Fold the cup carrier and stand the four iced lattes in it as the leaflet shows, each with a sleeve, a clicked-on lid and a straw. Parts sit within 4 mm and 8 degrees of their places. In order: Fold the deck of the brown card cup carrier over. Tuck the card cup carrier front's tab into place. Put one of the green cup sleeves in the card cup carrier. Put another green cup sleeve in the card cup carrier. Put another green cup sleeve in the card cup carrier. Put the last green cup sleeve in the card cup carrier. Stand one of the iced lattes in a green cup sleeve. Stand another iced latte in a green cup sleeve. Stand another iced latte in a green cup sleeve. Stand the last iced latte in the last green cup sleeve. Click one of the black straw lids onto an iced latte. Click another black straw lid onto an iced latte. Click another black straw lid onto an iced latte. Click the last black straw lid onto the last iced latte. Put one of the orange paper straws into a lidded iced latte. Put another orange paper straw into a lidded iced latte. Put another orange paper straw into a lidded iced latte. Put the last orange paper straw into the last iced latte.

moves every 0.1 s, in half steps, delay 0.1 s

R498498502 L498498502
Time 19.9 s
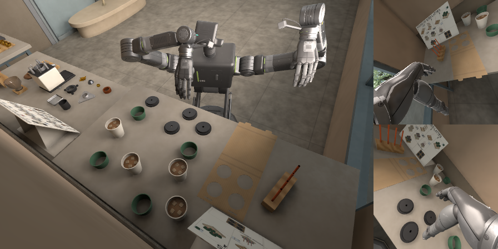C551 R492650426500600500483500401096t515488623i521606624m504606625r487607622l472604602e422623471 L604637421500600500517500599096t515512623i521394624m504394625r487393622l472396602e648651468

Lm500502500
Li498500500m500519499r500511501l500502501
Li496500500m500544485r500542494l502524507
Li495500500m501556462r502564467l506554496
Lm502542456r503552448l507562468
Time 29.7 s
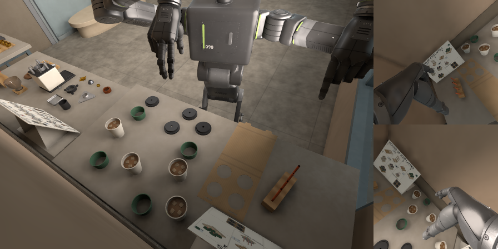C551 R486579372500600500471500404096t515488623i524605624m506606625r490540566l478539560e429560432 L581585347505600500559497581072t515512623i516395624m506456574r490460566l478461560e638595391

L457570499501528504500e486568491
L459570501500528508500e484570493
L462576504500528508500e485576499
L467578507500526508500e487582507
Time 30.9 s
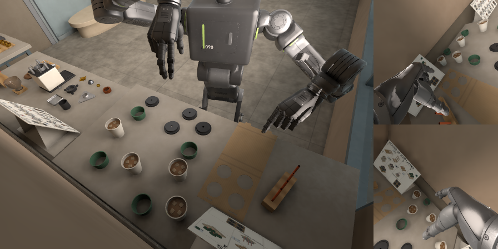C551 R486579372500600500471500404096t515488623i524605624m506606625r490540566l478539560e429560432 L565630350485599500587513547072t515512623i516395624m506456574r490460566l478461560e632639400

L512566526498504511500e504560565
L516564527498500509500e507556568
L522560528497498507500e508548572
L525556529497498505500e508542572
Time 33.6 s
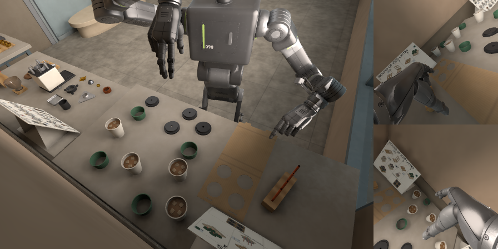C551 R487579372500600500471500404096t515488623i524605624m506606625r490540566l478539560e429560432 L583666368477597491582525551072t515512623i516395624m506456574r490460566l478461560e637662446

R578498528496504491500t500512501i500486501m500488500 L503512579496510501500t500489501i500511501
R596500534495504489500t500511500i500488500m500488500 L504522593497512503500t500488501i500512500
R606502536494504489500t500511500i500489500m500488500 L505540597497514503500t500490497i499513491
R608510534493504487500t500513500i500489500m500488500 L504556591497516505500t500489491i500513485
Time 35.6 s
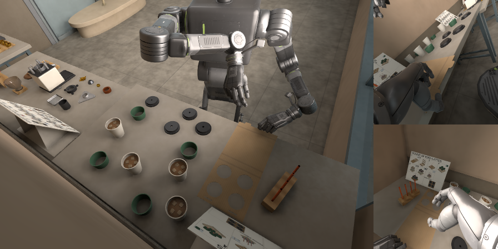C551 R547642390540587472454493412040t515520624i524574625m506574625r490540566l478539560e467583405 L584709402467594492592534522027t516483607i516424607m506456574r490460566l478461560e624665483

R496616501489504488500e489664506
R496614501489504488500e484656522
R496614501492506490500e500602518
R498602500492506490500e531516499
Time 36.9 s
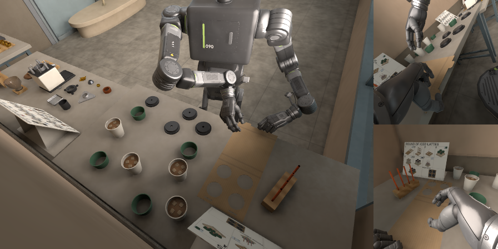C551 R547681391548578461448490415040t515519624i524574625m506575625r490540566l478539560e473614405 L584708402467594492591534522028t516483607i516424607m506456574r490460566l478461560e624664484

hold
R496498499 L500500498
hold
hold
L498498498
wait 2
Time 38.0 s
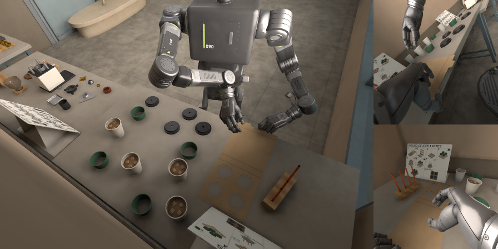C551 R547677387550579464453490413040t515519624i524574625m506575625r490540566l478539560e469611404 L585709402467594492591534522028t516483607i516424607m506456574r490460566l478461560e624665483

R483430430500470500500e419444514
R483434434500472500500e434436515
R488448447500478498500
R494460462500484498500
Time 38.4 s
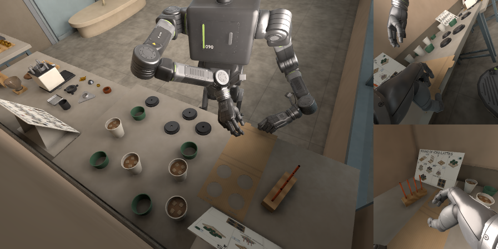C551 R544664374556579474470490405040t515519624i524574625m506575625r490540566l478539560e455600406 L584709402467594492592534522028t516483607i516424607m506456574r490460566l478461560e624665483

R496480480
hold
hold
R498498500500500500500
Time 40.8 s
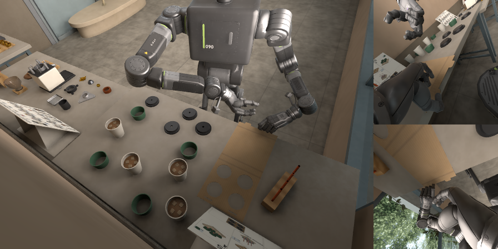C551 R563663401598503478503596529040t515519624i524574625m506575625r490540566l478539560e443614412 L585709402467594492591534522028t516483607i516424607m506456574r490460566l478461560e623665483

R516450490634568438500e482548522
R504454472636568437500e483548524
R493464457638566439500e483550526
R482474447636564437500e484552530
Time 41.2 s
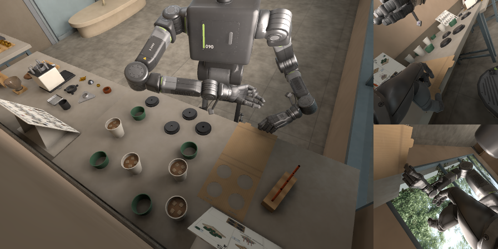C551 R565654396578506437559528576040t515519624i524574625m506575625r490540566l478539560e440623416 L585709402467594492591534522028t516483607i516424607m506456574r490460566l478461560e623665483

R469490435636566437500
R458504431632566438500e485550534
R448522432628566439500e486544532
R441538437618564441500e488540531
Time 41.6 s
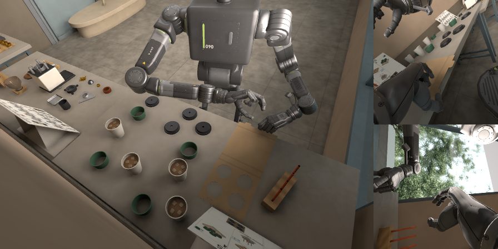C551 R559654384556543429578444528040t515519624i524574625m506575625r490540566l478539560e437632422 L585709402467594492591534522028t516483607i516424607m506456574r490460566l478461560e623665483

R435554445612564443500e489540533
R432564453605564446500e489536533
R431570466596562452500e490532531
R433572476587560456500e492528528
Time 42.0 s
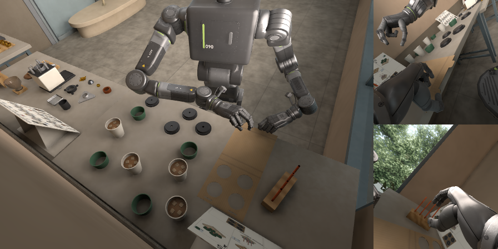C551 R546666374551570450546428448040t515519624i524574625m506575625r490540566l478539560e434640428 L585709402467594492591534522028t516483607i516424607m506456574r490460566l478461560e623665483

R436572487577558460500e493526526
R442570496568554467500e495522522
R450564505558546473500e496518519
R457556509549540479500e496514517
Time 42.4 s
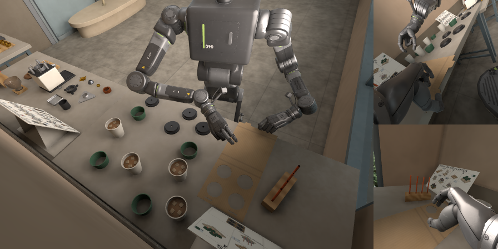C551 R535680373555577468502460408040t515519624i524574625m506575625r490540566l478539560e432645434 L584709402467594492591534522028t516483607i516424607m506456574r490460566l478461560e623665483

R461548511539534483500e497512515
R470538511532526489500e498510511
R479526507523520493500e499506506
R489512505513512495500
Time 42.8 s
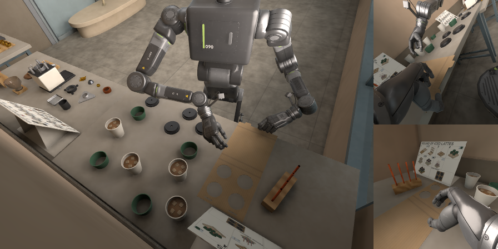C551 R528690375557578476479486403040t515519624i524574625m506575625r490540566l478539560e432647437 L584709402467594492591534522028t516483607i516424607m506456574r490460566l478461560e623665483

R494506501
hold
hold
hold
R519498514500506500500
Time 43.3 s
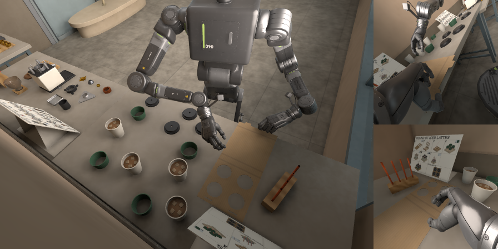C551 R527691376558578477475490404040t515519624i524574625m506575625r490540566l478539560e432648438 L585709402467594492591534522028t516483607i516424607m506456574r490460566l478461560e623665483

R544502531500512500500
R568512550500520500500e576560502
R578524559500528500500e598570507
R578542559500532500500e609572519
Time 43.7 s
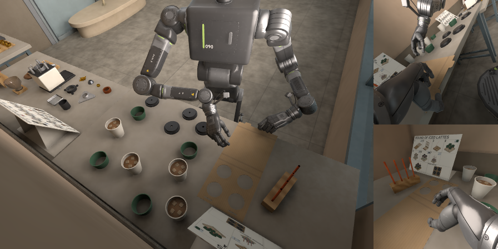C551 R534692381556578473468490406040t515519624i524574625m506575625r490540566l478539560e439654438 L584709402467594492592534522028t516483607i516424607m506456574r490460566l478461560e623665483

R563556545500530500500e601564531
R539560528500522500500e570544530
R518552515500514500500
R503530503
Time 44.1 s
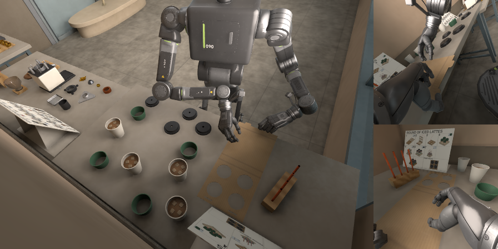C551 R547701390550578463451490414040t515519624i524574625m506575625r490540566l478539560e458666443 L585709402467594492591534522028t516483607i516424607m506456574r490460566l478461560e623665483

R498512500500502500500 L496498499
hold
hold
hold
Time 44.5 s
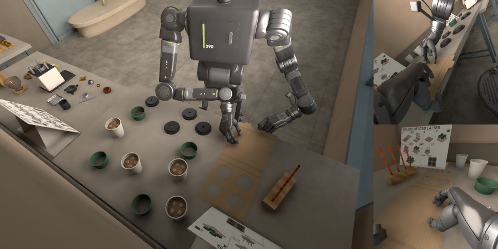C551 R548706391548578461448490415040t515519624i524574625m506575625r490540566l478539560e460668445 L584709402467594492591534522028t516483607i516424607m506456574r490460566l478461560e623665483

R497508497
R495522495500502500500
R495532495
R495530497
R495524497
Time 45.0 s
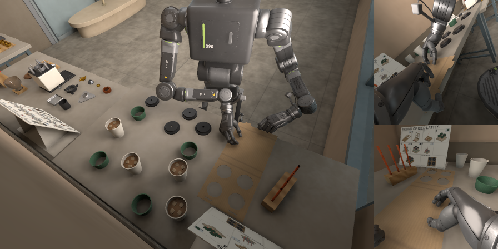C551 R548707390549578460448489416039t518520624i524574625m507574624r490540566l478539560e460669445 L584708402467594491592534522028t516483607i516424607m506456574r490460566l478461560e623665483

R495518497t494498501m499500502 L499500496502500502500
R497516497m498500502
Rt493498500
R498516498t492499500m498501502
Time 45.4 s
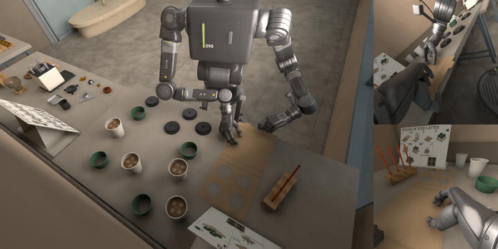C551 R547707390549578460448489416039t519520624i524574625m507573624r490540566l478539560e460669445 L584709402466594492591535522028t516483607i516424607m506456574r490460566l478461560e623665483

Rt492499500m498502503
R496516501t491499500
R496516501m499503503
Rt491499499
R496516501504500501500t491499499m499504502
Rt490499499
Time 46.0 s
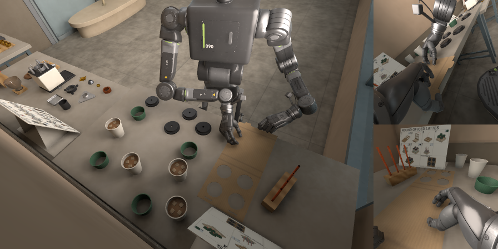C551 R548707390548578459447489416039t517519625i524574625m506573625r490540566l478539560e460669445 L584709402466594492591535522028t516483607i516424607m506456574r490460566l478461560e623665483

Rm499505502
Rm500505502
L497502497
L499520496500502498500
R496516499t491498500m500505502 L499536494
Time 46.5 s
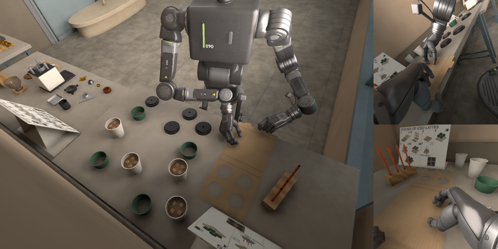C551 R548707390548578460447490416039t516520624i524574625m506574625r490540566l478539560e461669445 L584709402466594492591535522028t516483607i516424607m506456574r490460566l478461560e623665483

L493536487
L488520482
Rt490497500m500505502 L490500482500500498500
L494490489i499499502
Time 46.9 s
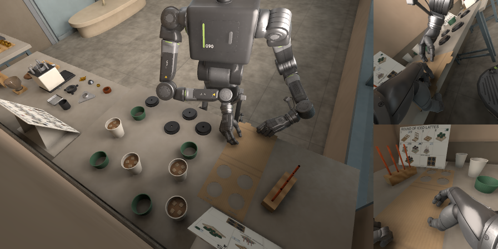C551 R548707390549578460447490416039t516521624i524574625m506574625r490540566l478539560e461669445 L583714400466594492592535521027t516483607i517425606m506456574r490460566l478461560e622667480

L494480493
Rt490496499 L495474495
R494514499 L494468489
L490466482
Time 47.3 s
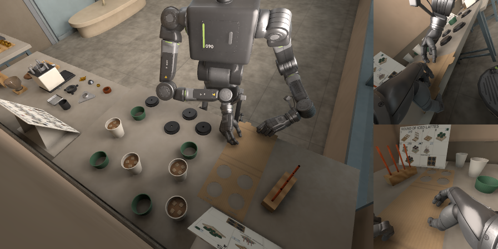C551 R548707390549578461447491416039t515521624i524574625m506575626r490540566l478539560e460669445 L583711399467594492592534521028t516484607i516424608m506456574r490460566l478461560e623667480

Rt490496499 L484464473
R494516499t491495499m500503501 L479468470t499498499
L476474466501500496500
Rt491494500 L476484466502500491500t498497499
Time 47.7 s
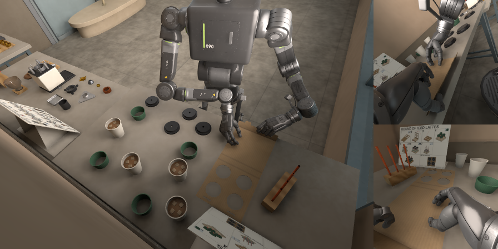C551 R548707389549578460447490416040t515521624i524574625m507576626r490540566l478539560e460669445 L580705394467594492592533521029t518484607i516424608m506456574r490460566l478461560e624667476

Rm499502500 L474496465504500481500t497497499
Rm499501500 L472504465507500474500
Rt491493500 L474512465508500470500t497497499
Rm499500500 L477518468506500470500
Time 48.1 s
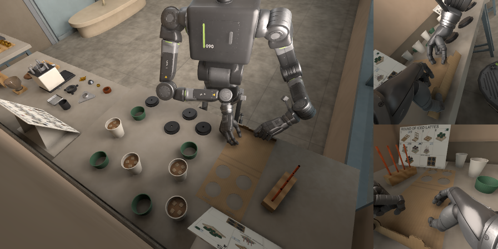C551 R548707390549578460447490416039t515521624i524574625m506577626r490540566l478539560e460669445 L577705389480598496595521522028t517483607i516424608m506456574r490460566l478461560e625669468

Rt491492500m499499500 L482518473505500474500
L487510480504500481500t497499499
L493488477503500485500e496506462
Rt491492500m499499500 L497462466503500487500e499504447
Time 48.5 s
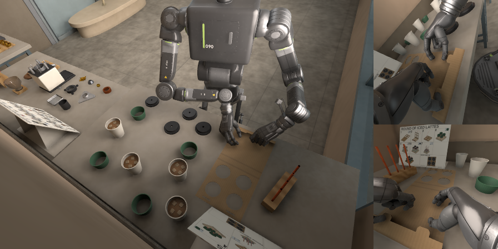C551 R548707389549578461447491416040t515520624i524574625m506576625r490540566l478539560e460669445 L574707384495600499597505523026t516481606i516424608m506456574r490460566l478461560e625670459

L491448439502498491500
Rm500498500 L481448414501492496500t501500500i500502500
Rt491491500 L471466404500478498500t502499500i501503499r500500499l501500499
Rt491491501 L461482408500466500500t502500501i500502500l501500500
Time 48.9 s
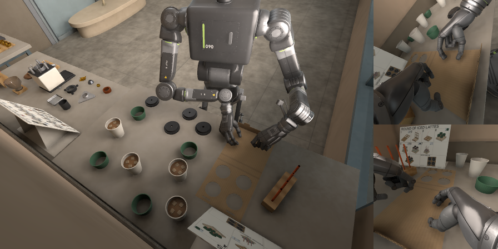C551 R548707389549578461447490416040t515520624i524574625m506575625r490540566l478539560e460669445 L572698372501600500597499526025t515481606i516424608m506456574r490460566l478461560e624671445

L458498419500460500500t501498500i500503499l500500499e443518453
Rt498499501i500499500m500498500 L457502427500458500500t501500500i500499500l500500501e439518464
Rt500506499i500496500m500496499r500500498l501500498 L458506431500456500500i500499500l500500501e438516471
Rt500507499r500500497 L460506431498456500500l500500501e438512471
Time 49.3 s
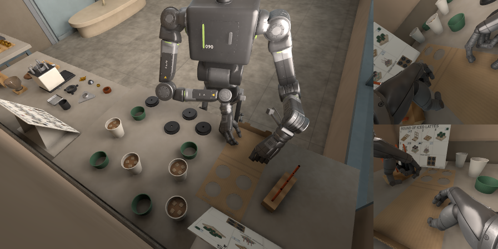C551 R547707389549578461447491416039t516520625i524574625m507574625r490540566l478539559e460669445 L565698356501600501586499551023t516480606i517426607m506456574r490460566l479461560e614673434

Rt499505499i500498500m499497499l501500497 L461508433498458500500
Rt498501500i500501500r500500497 L461508433498458500500
Rt498499500m499498500r500500497l500500498 L454510430500458498500l500500499
R498514502t498498500i500502500r500501498l500501499 L449516425500460498500e441496456
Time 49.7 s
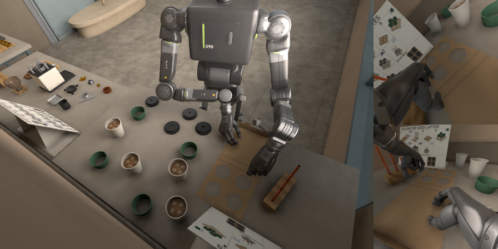C551 R547707389548578460447490416034t517524624i524571625m507574625r490540563l479539556e460669445 L557699343500600501568499573024t517480606i516425607m506456574r490460566l478461560e602675428

Rt498497500m499499501 L438526423500470498500e451486445
Rr500500501l500500501 L434534424498482500500r500500501e462478441
L441532437e476476446
Rr500500502 L458526456e483480461
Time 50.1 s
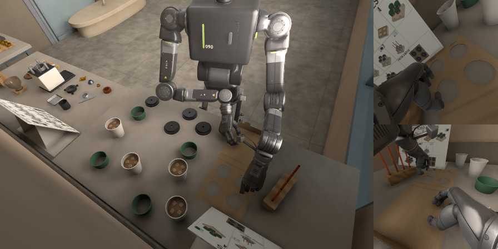C551 R547707389548578460447489416035t518524624i524573625m507574624r490541562l479540556e460669445 L545705328501600501554499584024t517480606i516425607m506456574r490460566l478461559e592673417

R499516504l501500501 L477514478
L490506494
Rt498497501i500501500r500500501l500500501
hold
